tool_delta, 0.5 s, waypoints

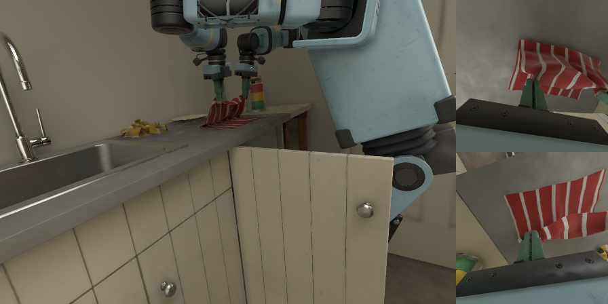R 72 39 1078, -15 99 1, -60 -9 -79, 2. L -36 37 937, -5 99 15, 61 -9 79, 2. Base. Camera 1064, -3 26 96, 99 12 0

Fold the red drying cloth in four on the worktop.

R532498523500500500499 L469497523500500500498 B500500500
